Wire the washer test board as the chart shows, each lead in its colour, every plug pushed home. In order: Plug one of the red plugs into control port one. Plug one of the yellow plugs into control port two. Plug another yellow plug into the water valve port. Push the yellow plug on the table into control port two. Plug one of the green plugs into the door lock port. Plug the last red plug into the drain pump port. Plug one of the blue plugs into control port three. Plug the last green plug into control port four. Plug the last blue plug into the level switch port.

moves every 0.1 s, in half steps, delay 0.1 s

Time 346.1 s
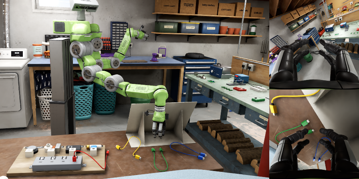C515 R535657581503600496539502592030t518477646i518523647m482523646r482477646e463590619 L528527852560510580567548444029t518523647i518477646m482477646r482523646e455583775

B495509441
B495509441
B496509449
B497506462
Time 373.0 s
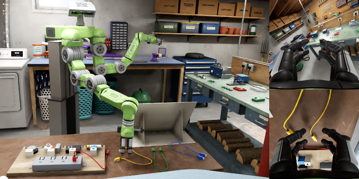C515 R489664548493600499511500401043t518471647i518530647m482529647r482471647e441588604 L556534824576510565553548430029t518523647i518477646m482477646r482523646e466590766

hold
R496484514t500505500i500495500m500495500r500504500
R490470528i500494500m500494500r500505500
R479476554499498493500t500505500i500494500r500505500
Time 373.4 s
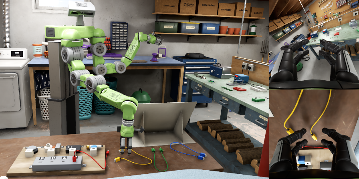C515 R489662550493600499510500401039t518473647i518528647m482528647r482473647e439588607 L556534823576510565553548430029t518523647i518477646m482477646r482523646e467590766

R470488574500498485500t500507498i500488497m500489497r500511497
R467492573498496469500t500501500i500498500m500498500r500502500
R469490563497494457500
R472494555495494452500i500504501
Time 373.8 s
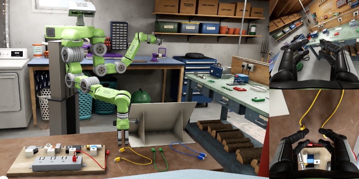C515 R483659565515599496513494401027t518478646i518521647m482521646r482479646e421597625 L555534824576510565553548430029t518523647i518477646m482477646r482523646e467590766

R478502551495494452500m500502500
R489514536494494463500
R504526517496496479500m500501500
R509526504
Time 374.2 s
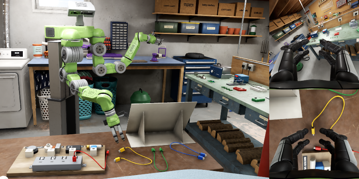C515 R481660573540592493514487402030t518477647i518523647m482522646r482478647e408604637 L555534824576510565553548430029t518523647i518477646m482477646r482523646e467590766

R504514500500500496500
Re500552500
hold
R496496500500500500500
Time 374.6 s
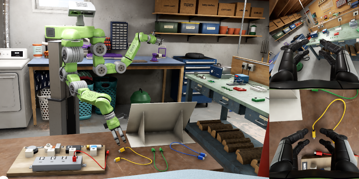C515 R482663573542590493514486402030t518477647i518523647m482523647r482478647e408605638 L556534824576510565553548430029t518523647i518477646m482477646r482523646e467590766

hold
R500502500t500504500i500496500m500497500r500503500
R503510499t500505499i500493498m500493498r500507498
R507518499500498500500t500515495i500479492m500479492r500521492
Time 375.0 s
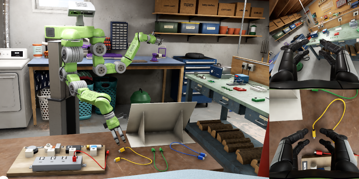C515 R482663573542591493514486402027t518479647i518522647m482522647r482479647e408605637 L556534824576510565553548430029t518523647i518477646m482477646r482523646e467590766

R510526498498496499500t500503499i500495499m500496499r500504499
R512530498t500510497i500487496m500487496r500513496
R512530498498498499500t500493503i500510504m500510504r500490504
R512528498m500508503
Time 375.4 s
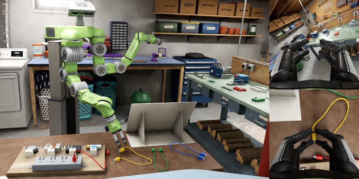C515 R485669572542590493516485402004t518489644i518509643m482509643r482491643e410607636 L556534824576510565553548430029t518523647i518477646m482477646r482523646e467590766

R509524499
R507514499
R503508499
hold
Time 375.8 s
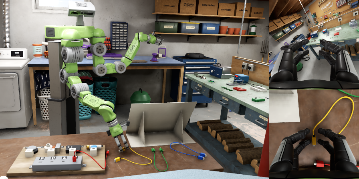C515 R487674572542590493516485403022t518481647i518519646m482519646r482482646e411608635 L556534824576510565553548430029t518523647i518477646m482477646r482523646e467590766

hold
Rt500504500i500497500m500497500r500502500
R497498501t500505500i500496500m500496500r500504500
Rt500505500i500496500m500496500
Rt500505500i500496500m500496500r500504500
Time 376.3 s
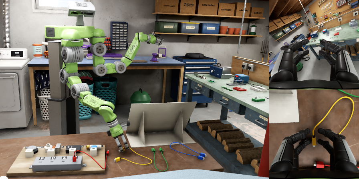C515 R487674572542590493516485403014t518485647i518516646m482516646r482484646e411608635 L556534824576510565553548430029t518523647i518477646m482477646r482523646e467590766

Rt500505500i500496500m500496500r500504500
Rt500505500i500496500m500496500r500504500
Rt500505500i500496500m500495500r500504500
Rt500505500i500496500m500501500r500499500
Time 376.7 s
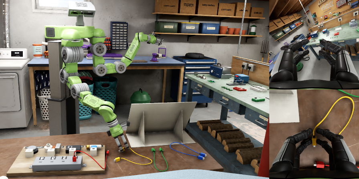C515 R487674572542590493516485403006t518490647i518512646m482513647r482487646e411608635 L556534824576510565553548430029t518523647i518477646m482477646r482523646e467590766

Rt500506500i500495500r500499500
Rt500506499i500495500m500500499
Rt500507499i500494499
Ri500492499
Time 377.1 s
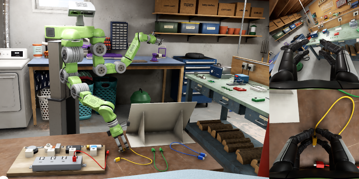C515 R487674572542590493516485403002t518494648i518511648m482514647r482486647e411608635 L556534824576510565553548430029t518523647i518477646m482477646r482523646e467590766

Rt500510495i500487494m500490496r500510496
Rt500522487i500469482m500472486r500527486
Rt500532478i500456468m500460474r500540474
Rt500534476i500454465m500458471r500541471
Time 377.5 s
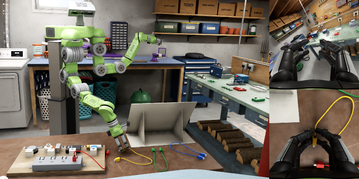C515 R487674572542590493516485403000t518495648i518511648m482511646r482489646e411608635 L556534824576510565553548430029t518523647i518477646m482477646r482523646e467590766

R498498499
R496492500i500457467
R493484501
R493474501
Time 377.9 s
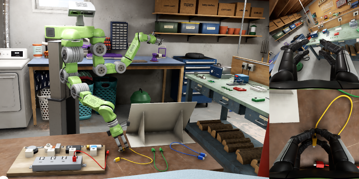C515 R487672572542590493516485403000t518497647i518508647m482511645r482489645e411608635 L556534824576510565553548430029t518523647i518477646m482477646r482523646e467590766

R493468501
R491464501
R491466501
R493474501
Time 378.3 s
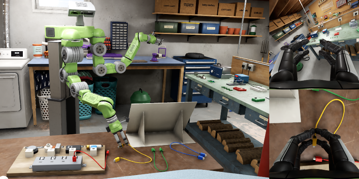C515 R485666572542590493516485403000t518497647i518508647m482511645r482489645e410606636 L556534824576510565553548430029t518523647i518477646m482477646r482523646e467590766

R496482500
R496492500
hold
hold
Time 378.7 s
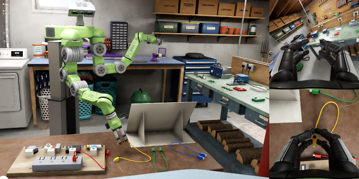C515 R485663572542590493516485403000t518497647i518508647m482511645r482489645e409605637 L556534824576510565553548430029t518523647i518477646m482477646r482523646e467590766

hold
hold
R487480494505498498500
R471466486513498495500e499492482
R451468472526496485500e495496465
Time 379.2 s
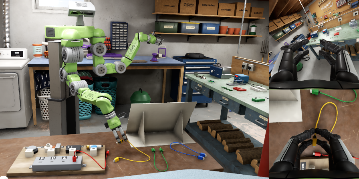C515 R481659571545589500517491402000t518497647i518508647m482511645r482489645e409604635 L556534824576510565553548430029t518523647i518477646m482477646r482523646e467590766

R436478462538494473500e491492446
R427480458538492457500e480492439
R424484459534494447500e470496444
R426488464523500440500e463508456
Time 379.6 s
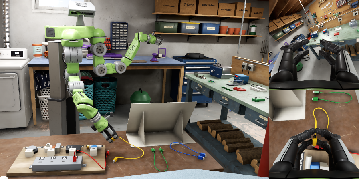C515 R466654562571566523522510403000t519497647i518509647m482511645r482489645e405603623 L556534824576510564553548430029t518523647i518477646m482477646r482523646e467590766

R429486467514506436500e460518467 Le500500500
R431488473502512435500
R432490475494516439500i500459469
R437494479489518445500
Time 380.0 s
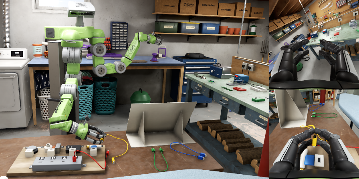C515 R454651557593531518518503402000t519496647i518506646m482511645r482489645e396607619 L555534824576510564553548430029t518523647i518477646m482477646r482523646e467590766

R445502481485518454500
R464520489488514471500
R482532497494510484500t500532477
R494522499
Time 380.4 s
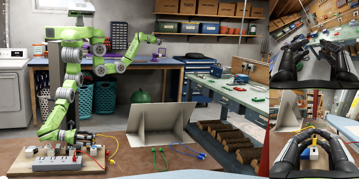C515 R445653553599509506507492401000t519496647i518506646m482511645r482489645e392612617 L555534824576510565553548430029t518523647i518477646m482477646r482523646e467590766

hold
R499498502500500500500
hold
R499500502
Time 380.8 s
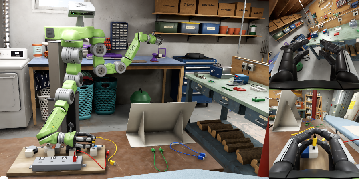C515 R445654553600508505506491401000t519497647i518506646m482511645r482489645e392613617 L556534824576510565553548430029t518523647i518477646m482477646r482523646e467590766

hold
hold
hold
hold
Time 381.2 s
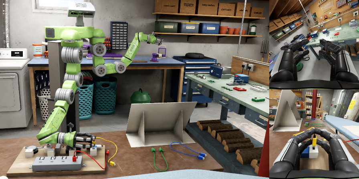C515 R445655553600508505506491401000t519497647i518506646m482511645r482489645e392613617 L556534824576510565553548430029t518523647i518477646m482477646r482523646e467590766

hold
hold
hold
hold
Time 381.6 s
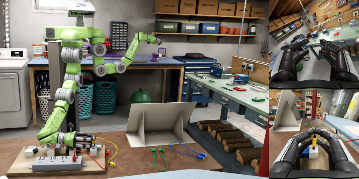C515 R445655553600508505506491401000t519497647i518506646m482511645r482489645e392613617 L556534824576510565553548430029t518523647i518477646m482477646r482523646e467590766

hold
hold
R499502502501498498500
R499506502502496496500
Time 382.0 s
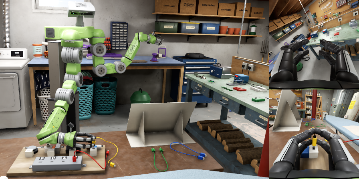C515 R445655553600507506506492401000t519497646i518506646m482511645r482489645e392613616 L556534824576510565553548430029t518523647i518477646m482477646r482523646e467590766

hold
R498500499499498497500
hold
R497500501500500500500
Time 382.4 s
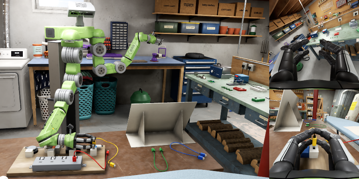C515 R445655553600505508508492401000t519497646i518506646m482511645r482489645e391613614 L556534824576510565553548430029t518523647i518477646m482477646r482523646e467590766

R499500502
hold
hold
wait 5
R497500501499502502500
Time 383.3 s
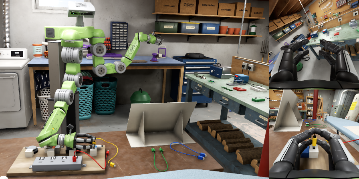C515 R445656553600506507508492401000t519497646i518506646m482511645r482489645e391613614 L556534824576510565553548430029t518523647i518477646m482477646r482523646e467590766

R497502501500502504500
R497504501
R497506501
R495512502
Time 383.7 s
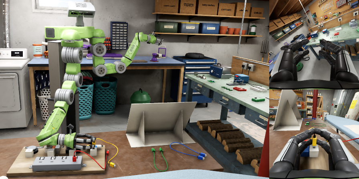C515 R445657553599508507507492401000t519497646i518506646m482510645r482489645e391613615 L556534824576510565553548430029t518523647i518477646m482477646r482523646e467590766

R491514501
R491518501
R490524502
R491530501
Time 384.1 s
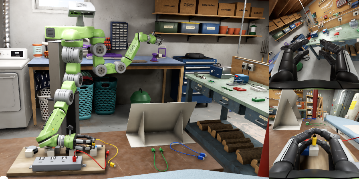C515 R445658554600507507507491401000t519497646i518506646m482511646r482490645e391613613 L556535825576511565553547430029t518523647i518477646m482477646r482523646e467590766

R492532499
R495528502
R495528502
R495522502
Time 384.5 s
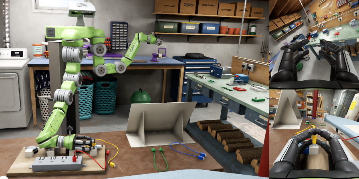C515 R444659553600507506507490401000t519497646i518506646m482510646r482489646e391614611 L556535826576511564553547430029t518523647i518477646m482477646r482523646e467590765

R495514502r500541471
R497508503
R499502502
hold
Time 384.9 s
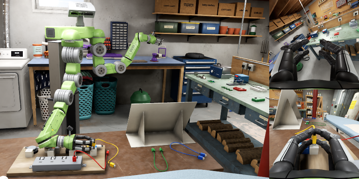C515 R444659553600507506507492401000t519497646i518506646m482510646r482489645e391614614 L556534823576510565553548430029t518523647i518477646m482477646r482523646e467590765

hold
hold
R497498501
R498496499e501504509
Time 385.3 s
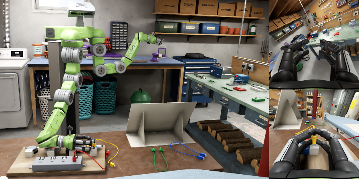C515 R444658553599508507507492401000t519497646i518506646m482510646r482489645e391614614 L556534824576510565553548430029t518523647i518477646m482477646r482523646e467590766

R501494498500500504500e504508515
R504494502499500506500e506506518
R503496503e504502511
R501498503499500502500
